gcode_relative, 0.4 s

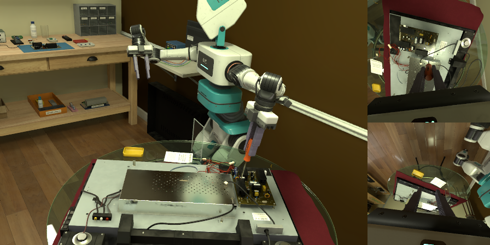R 480 -42 338, 0 57 -82, -100 -1 0, 46. L 288 752 300, 11 -5 -99, 0 100 -5, 23. Base. Camera 923 1664 888, -34 -84 -42, -94 35 6

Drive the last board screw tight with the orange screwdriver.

T2 G91 G1 X-50.6 Y29.6 Z-13.9 A0.6 B2.9 C16.1 S0.3
